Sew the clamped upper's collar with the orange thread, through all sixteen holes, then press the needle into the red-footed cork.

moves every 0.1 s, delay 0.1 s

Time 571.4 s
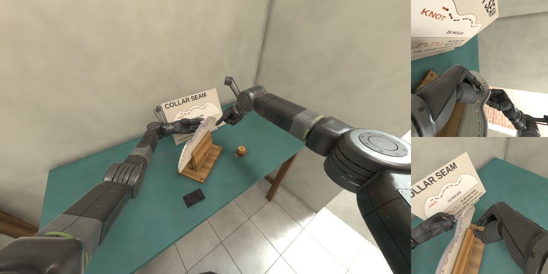C540 R515594391434575505541530586001t515535624i516558625m506544574r490541566l478539560e573551296 L493596400590463476459450424000t515460625i517447626m506456570r490459563l478461556e439592315 E514535

hold
hold
hold
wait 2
R496499500 L504498496
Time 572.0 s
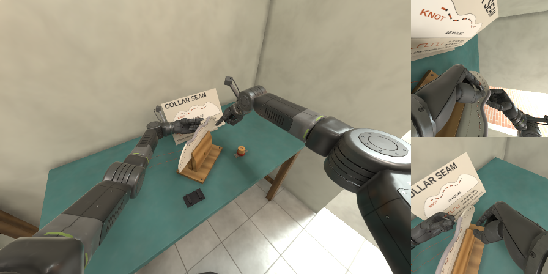C540 R515594391434575505541530586001t515535624i516558625m506544574r490541566l478539560e573551296 L493596400590463476459450424000t515460625i517447626m506456570r490459563l478461556e439592315 E514535

R490499503 L508498494
R486499504 L510499493
R487499504 L509499494
R489500503 L508498495
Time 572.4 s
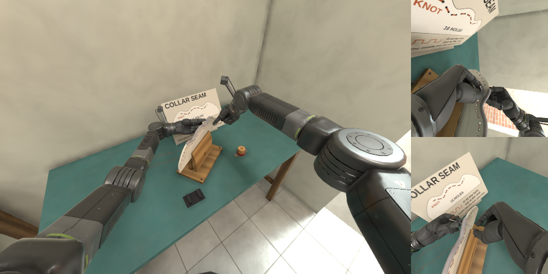C540 R510594393434575505541530586001t515535624i516558625m506544574r490541566l478539560e569551297 L495596399590463476459450424000t515460625i517447626m506456570r490459563l478461556e439594313 E514535

R492500502 L508498495
R494499501 L506499495
R497498501500501500500 L504499496
R498499499
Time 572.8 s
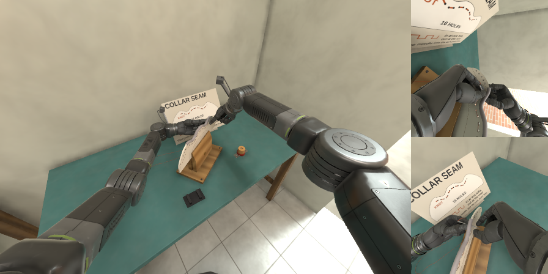C540 R507594394434575505541530586001t515535624i516558625m506544574r490541566l478539560e563552298 L498596398590463476459450424000t515460625i517447626m506456570r490459563l478461556e439597312 E514535

hold
R501499498
hold
hold
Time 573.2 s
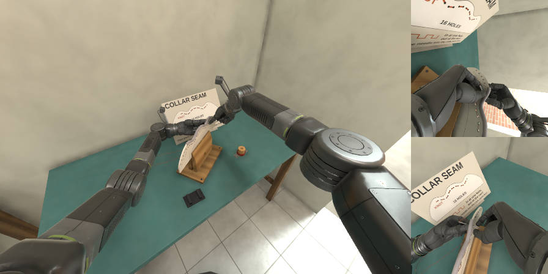C540 R507594394434575505542530586001t515535624i516558625m506544574r490541566l478539560e562552298 L498596398590463476459450424000t515460625i517447626m506456570r490459563l478461556e439597311 E514535

hold
hold
hold
R501498498
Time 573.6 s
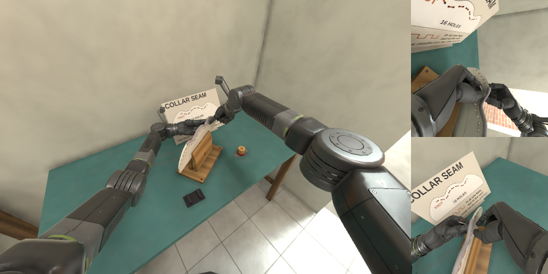C540 R507594394434575505542530586001t515535624i516558625m506544574r490541566l478539560e562552298 L498596398590463476459450424000t516460625i517447626m506456570r490459563l478461556e439597311 E514535

hold
hold
Rt500504500i500496500
hold
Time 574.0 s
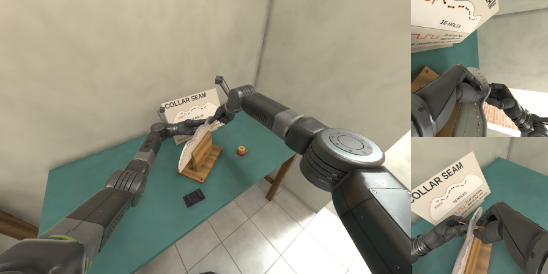C540 R507594394434575505542530586001t515535624i516558625m506544574r490541566l478539560e562552298 L498596398590463476459450424000t516460625i517447626m506456570r490459563l478461556e439597311 E514535

Rt500504500i501495500
Rt500504500i501495500
Rt500504500
Rt500502499i500497499
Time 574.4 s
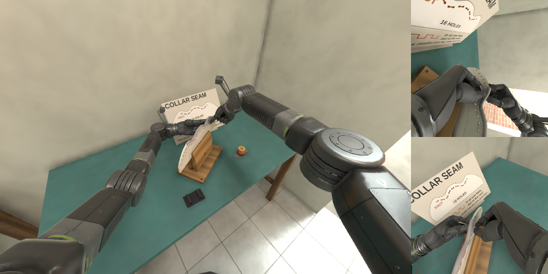C540 R507594394434575505542530586000t515539625i517554626m506544574r490541566l478539560e562552298 L498596398590463476459450424000t516460625i517447626m506456570r490459563l478461556e439597311 E514535

Rm500500498r500500499l500500499 Lt500496499i500504499
Rr500500498l500500498 Lt500499499i500501499m500500501r500500501l501500501
Rm500500497r500500497 Lt500503499i500497499m500500503r500500502l501500502
Rl501500498 Lt499505499i499493500m500500504
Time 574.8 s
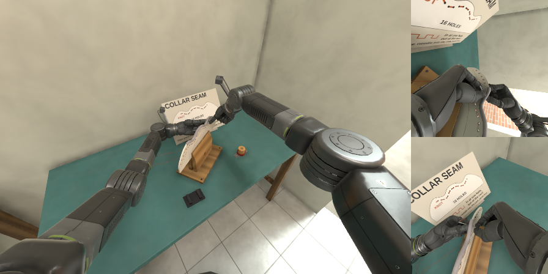C540 R507594394434575505542530586000t515539624i516553626m506544572r490541564l478539558e562552298 L498596398590463476459450424000t515460625i516447626m506456571r490459563l479461557e439597311 E514535

Li499494499r500500502l500500502
Lt499504500i499495499
R502498497 L500499499t500503501r500501501
R505499496502500497500e506495499 L496499500t500503501i500499500r500501501
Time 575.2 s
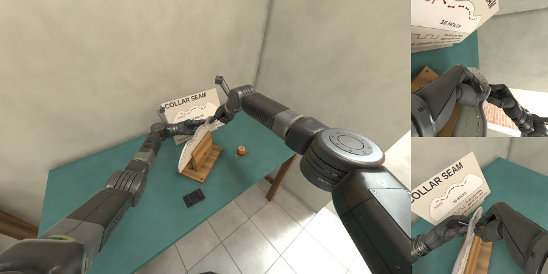C540 R507594394434575505542530586000t515539624i516553626m506544571r490540563l479539557e562552298 L498596398590463476459450424001t515464624i516441625m506456575r490459565l479461559e439597311 E514535

R508500494505500495500e515494498 L492500501t500501501i500501501
R510500492508499492500e521497497 L490502500t500499500
R510500492509499491500e520499497 L490504499
R509501493510499491500 L492505499
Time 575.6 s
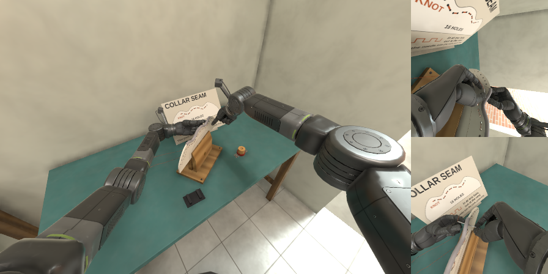C540 R510595393441580511543520588000t515539624i516553626m506544571r490540563l479539557e568550297 L495597399590463475459450424002t515466625i516441626m506456575r490460566l479461559e439595312 E514535

R507501494509499492500 L493503499
R506501494506499493500 L495502498
R504500496504500496500t500501500i500499500 L497501498
R502499498502500498500t500501500i500499500 L499500498
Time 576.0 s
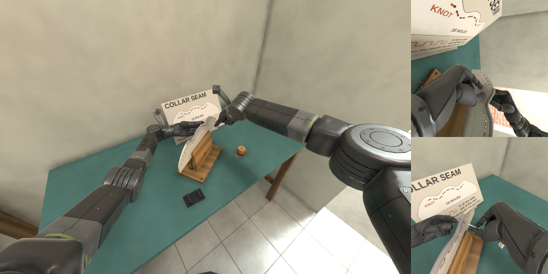C541 R513596391449584519544506590000t515539624i516553626m506544571r490540563l479539557e574548296 L492599399590463476459450424002t515465624i516442626m506456575r490460566l479461559e438594313 E514535

Rt500499500i500501500
Rt500498500i500502500
R501498498t500497500i500503500
Ri499503500
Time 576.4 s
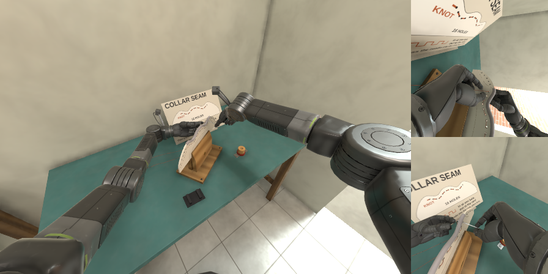C541 R513596391450584520544505590000t515537624i516555626m506544571r490540563l479539557e574548296 L491600399590463476459450424002t515465624i516442626m506456575r490460566l479461559e438594313 E514535

Rt500499500i499503500m500500502r500500502l500500501
Rl500500502
R498498500499500498500m500500502
R491497504496499492500m500500502r500500502l500500502
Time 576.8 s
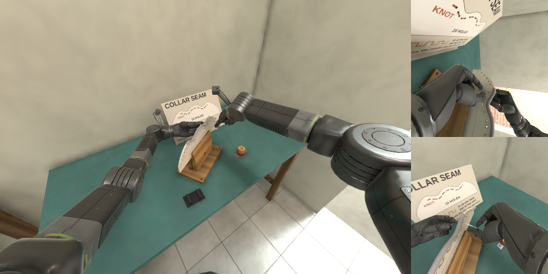C540 R513596391450584520544505590000t515536624i516558626m507544572r490540564l479539558e574548296 L491600399590463476459450424002t515465624i516442626m506456575r490460566l479461559e438594313 E514535

R485495506495499488500e458501507
R484495505494499488500e454503505
R489497503495500491500
R493497502497500494500
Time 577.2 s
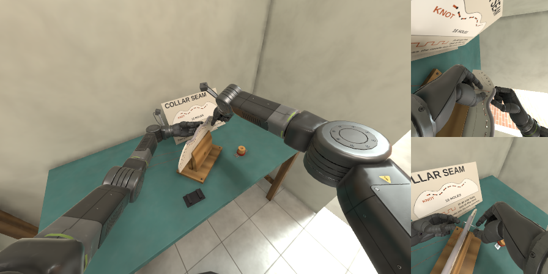C541 R508595393462592512543506590000t515536624i516558626m507544574r490540566l479539560e562548297 L491600399590463476459450424002t515465624i516442626m506456575r490460566l479461559e438594313 E514535

R497497501499500496500
hold
R501498499500500499500
hold
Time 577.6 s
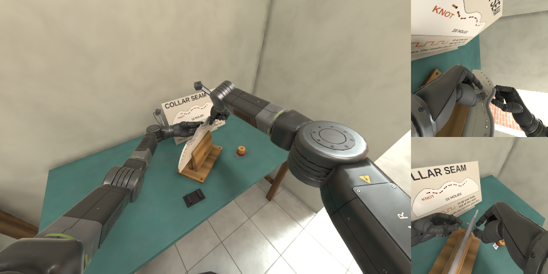C541 R507594394467594511544505590000t515536624i516558626m507544574r490540566l479539560e553548298 L492600399590463476459450424002t515465624i516442626m506456575r490460566l479461559e438594313 E514535

R500499498
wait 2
Rt500505500i501494499
hold
Ri501494500
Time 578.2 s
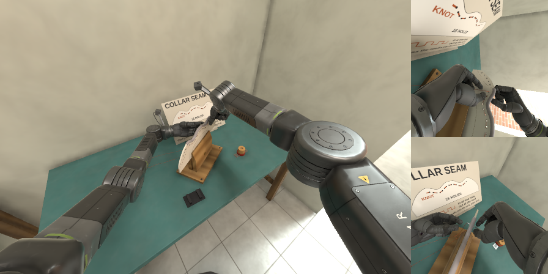C541 R507594394467594510544505590000t515537624i516557626m507544574r490540566l479539560e553548298 L492600399590463476459450424002t515465624i516442626m506456575r490460566l479461559e438594313 E514535

Rt501500500i500498500
Rt500502499i500498499m500500499r500500499l500500499
Rm500500498r500500498l500500498
R502499498t500505499i500497499m500500497r500500497
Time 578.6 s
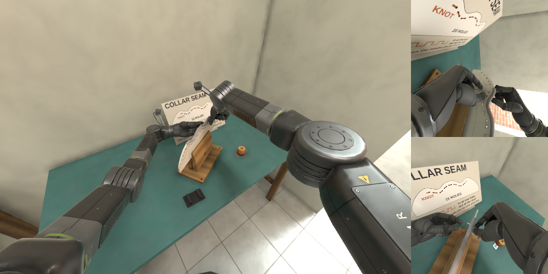C541 R507594394467594510544505590000t515538624i516553626m507544574r490540566l479539559e553548298 L492600399590463476459450424002t515465624i516442626m506456575r490460566l479461559e438594313 E514535

R503499497l500500498
R506499495 L499497499501500500500
R509500494t500503499m500500499 L494496502504500502500
R512501494 L492494504509499504500
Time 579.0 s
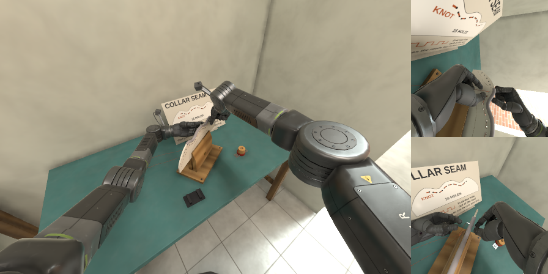C541 R507594394467594510543505590000t515540624i516554626m507544571r491540563l478539557e555547298 L492600399590463475459450424002t515465624i516442626m506456575r490460566l479461559e438594313 E514535

R513502493 L496491502514499507500
R516501491e522505499 L500490500516500509500
R523499488e530505498 L502490499518500510500
R533497487498499499500 L502490500518500510500
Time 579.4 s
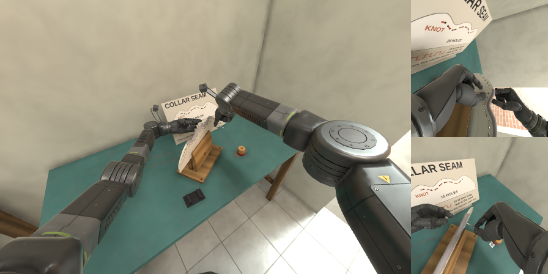C541 R512595392467594511544505590000t515540624i516553626m507544570r491540563l478539557e562548297 L489598400592475471463460416002t515465624i516442626m506456575r490460566l479461559e437590315 E514535

R544494487496498496500 L502490499518500510500
R553491488495497493500 L501489499518501510500
R557490487495497492500 L499490498518501511500
R558491486495496493500e533491489 L498490498517501511500
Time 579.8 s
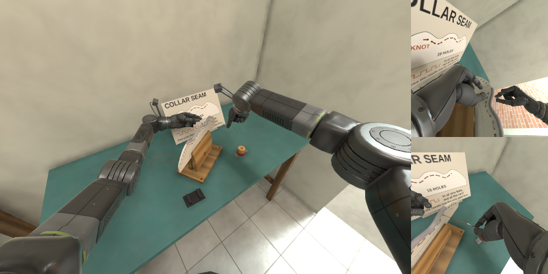C541 R529594387472596506542506590000t515540624i516553626m507544570r491540563l478539557e577547295 L490595400594496467467477408002t515465624i516442626m506456575r490460566l479461559e436589315 E514535

R559492485495496493500e534490485 L496491497516502512500
R558491485496496492500 L495491496515503513500
R558491484496496491500 L493491495515504514500
R558492484497496491500 L491491494514504514500
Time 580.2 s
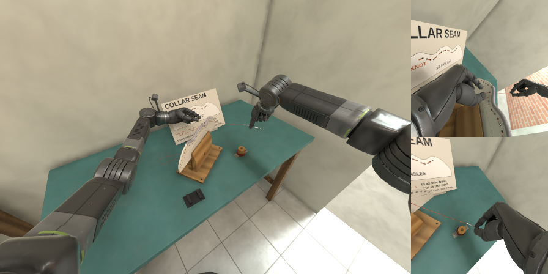C540 R552591382482598499538508592000t515540624i516553626m507544570r491540563l478539557e591544289 L488593400592519466467493406002t515465624i516442626m506456575r490460566l479461559e433588316 E514535

R558491483498496491500 L489490493513505515500
R557492483498496491500e527493481 L489490492512506515500
R557492483498496490500e525493480 L490489491512507515500
R557493483498496489500e523494480 L490489492512508515500
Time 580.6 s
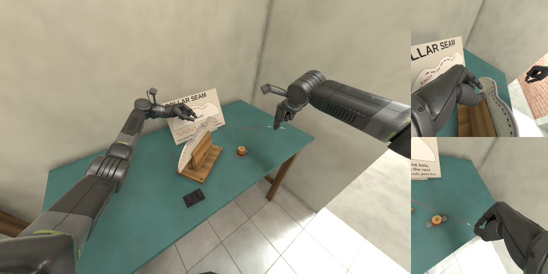C540 R575588375495600495534507594000t515540624i516553626m507544570r491540563l478539557e603542282 L483591398583544466461502408002t515465624i516442626m506456575r490460566l479461559e428585316 E514535

R557492482498496489500e522495480 L490490492512508516500
R556492482498496488500 L491489493511508516500
R556493482498496487500 L491489493509507517500
R556493481499497487500 L492488494504505517500
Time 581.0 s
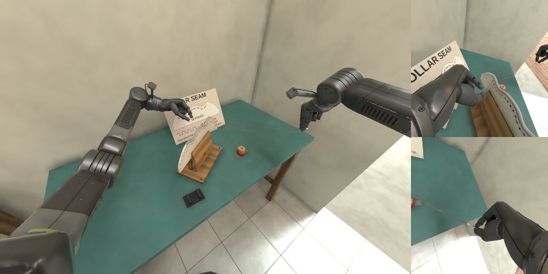C540 R598586369510599493529504596000t515540624i516553626m507544570r491540563l478539557e612539274 L479588396568566467450507413002t515465624i516442626m506456575r490460566l479461559e424580317 E514535

R556493481499497486500 L493490495498502517500e498476507
R555493481498497486500e515497480 L494493496492498515500
R555493482498498485500e513497481 L494496497488493512500
R556492482498498484500e512496481 L497497498488491508500
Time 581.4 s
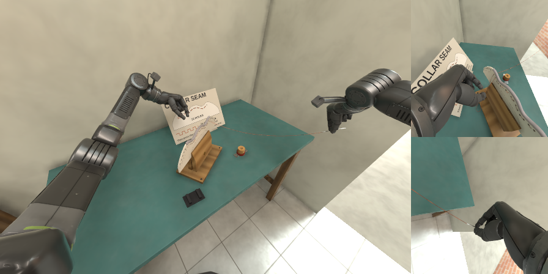C540 R621583362529595491525501597000t515540624i516553626m507544570r491540563l478539557e619539265 L475585394550579464447495415002t515465624i516442626m506456575r490460566l479461559e423572319 E514535

R555492481498498484500 L499499498490492505500
R555491481497499483500 L500499499493494503500
R554492481497500482500
R554491481496500482500
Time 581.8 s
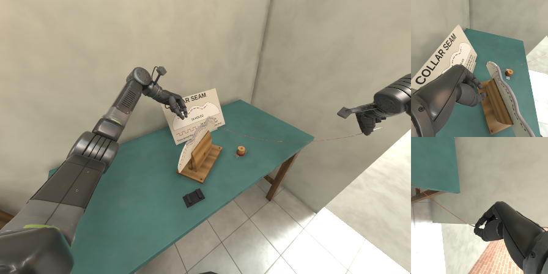C540 R644580355549586489523499597000t515540624i516553626m507544570r491540563l478539557e624538258 L474585393548577458457478412002t515465624i516442626m506456575r490460566l479461559e424568321 E514535

R554490480496500482500e507500488
R553490480496501481500e505497490
R553490479495501480500
R553490478494502481500
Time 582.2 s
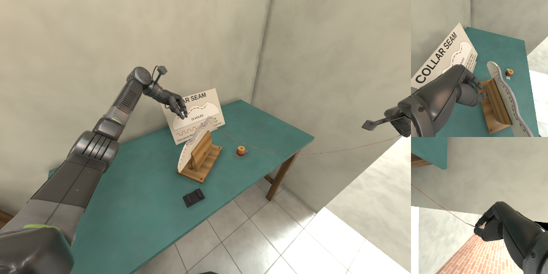C540 R667576347569571485523499597000t515540624i516553626m507544570r491540563l478539557e627538252 L474585394548577458458477412002t515465624i516442626m506456575r490460566l479461559e424568321 E514535

R551490477493502481500
R550489476493503481500 L499499499
R550488475493503481500
R549487473493503481500e503502494
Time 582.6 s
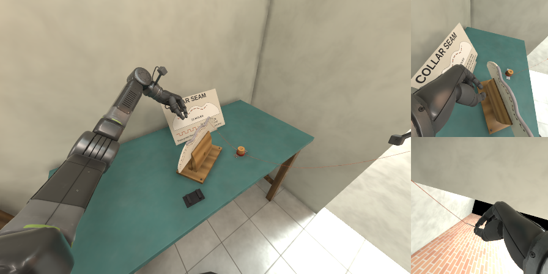C540 R689572338584548477526501597000t515540624i516553626m507544570r491540563l478539557e629540249 L474585394548577458458478412002t515465624i516442626m506456575r490460566l479461559e424568321 E514535

R549485470493503481500
R547484469494503483500
R543484469495503486500
R537486470496503488500
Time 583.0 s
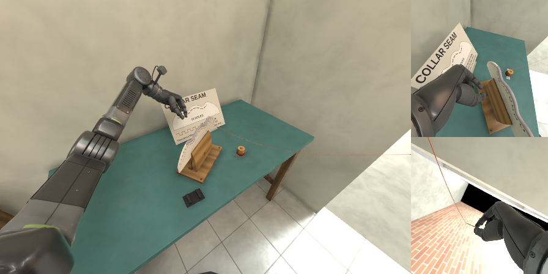C540 R709566327592524469531503595000t515540624i516553626m507544570r491540563l478539557e631541245 L474585394548577458458478412002t515465624i516442626m506456575r490460566l479461559e424568321 E514535

R528489476497502491500
R517492483499501494500
R507495492
hold
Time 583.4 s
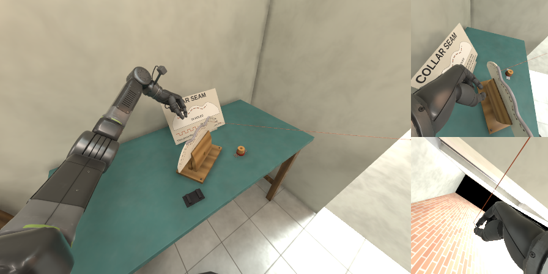C540 R721561317593511466534503594000t515540624i516553626m507544570r491540563l478539557e632542242 L474585394548577458458478412002t515465624i516442626m506456575r490460566l479461559e424568321 E514535

hold
hold
hold
R498498498
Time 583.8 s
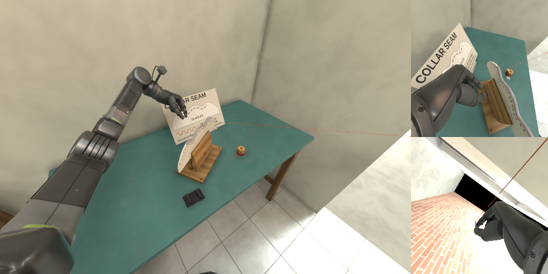C540 R722561317593510466534503594000t515540624i516553626m507544570r491540563l478539557e632543242 L474585394548577458458478412002t515465624i516442626m506456575r490460566l479461559e424568321 E514535

R497498498 L498500499
hold
hold
L498499499
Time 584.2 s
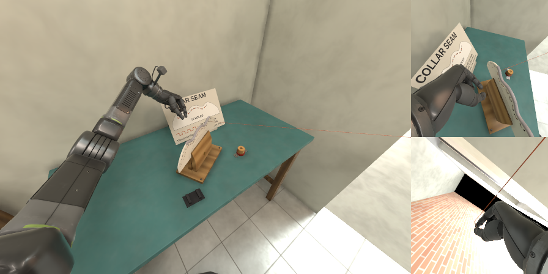C540 R722561316593510466534503594000t515540624i516553626m507544570r491540563l478539557e632543241 L474585394548577458458478412002t515465624i516442626m506456575r490460566l479461559e424568321 E514535

hold
hold
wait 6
R500498498
R502498498
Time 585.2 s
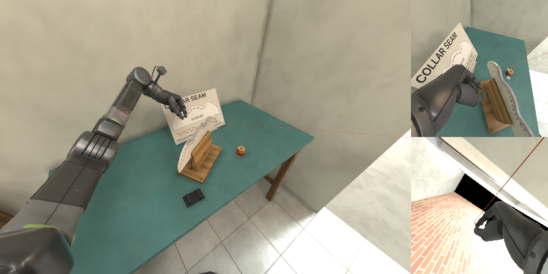C540 R722561316593510466534503594000t515540624i516553626m507544570r491540563l478539557e632543241 L474585394548577458458478412002t515465624i516442626m506456575r490460566l479461559e424568321 E514535

hold
R499498500
R491500506502501502500
R482503514505501504500e496497511
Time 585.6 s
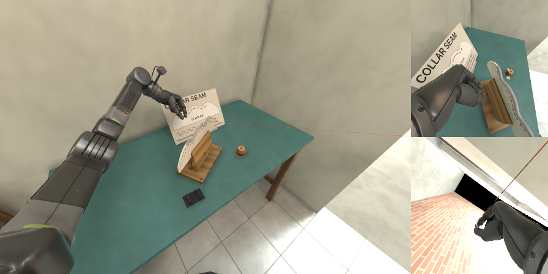C540 R722561316593510466534503594000t515540624i516553626m507544570r491540563l478539557e632543242 L474585394548577458458478412002t515465624i516442626m506456575r490460566l479461559e424568321 E514535

R471506523507500506500e495497514
R463508529509500508500e493496515
R458510532511500509500
R455512533511500510500
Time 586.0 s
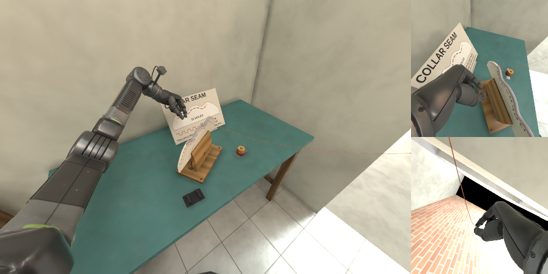C540 R713564324592520467535497594000t515540624i516553626m507544570r491540563l478539557e631541246 L474585394548577458458478412002t515465624i516442626m506456575r490460566l479461559e424568321 E514535

R454514531511500511500
R453515530511500512500
R453515529511500512500e491502518
R452514528511500512500e490500518
